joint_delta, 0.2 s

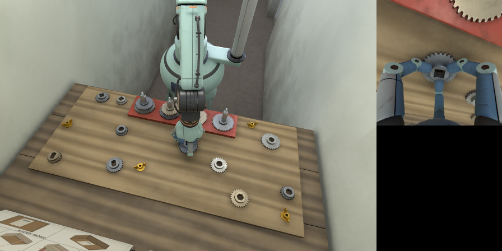R joints -13 21 120 -5 29 -62, 381 98 19, 0 0 -100, 18 98 0, 29, tips 0 -23 132, 20 12 132, -19 11 132. Torso joints 209. Base. Camera 805 176 730, -58 -11 -81, -24 97 3

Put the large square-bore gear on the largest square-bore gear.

R500498501500500500485t500511493i483490488m517491488 B500500500
